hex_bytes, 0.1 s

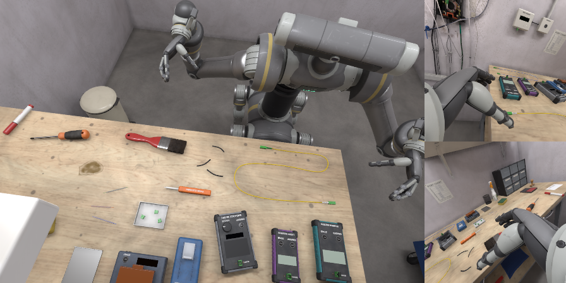R -76 493 526, 42 50 -76, -88 1 -48, 81, tips 13 -10 103, 18 89 104, 3 90 105, -11 90 102, -24 88 86. L 506 567 209, -82 54 -19, -15 11 98, 81, tips 13 10 103, 18 -89 104, 3 -89 105, -11 -90 102, -24 -88 86. Camera 698, 4 87 49, 100 -4 0

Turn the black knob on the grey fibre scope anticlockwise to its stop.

800800800800800800000800800800800800800800800800800800800800800800800800800800800800000800800800800800800800800800800800800800800800
